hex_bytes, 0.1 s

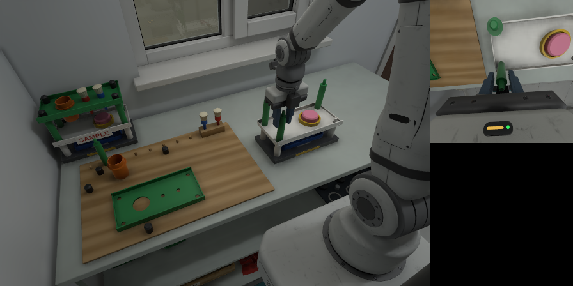R 182 507 621, 1 100 0, 93 -1 37, 32. Base. Camera 674, -3 69 72, 100 5 0

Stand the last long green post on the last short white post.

800801759800800800B5D800800800
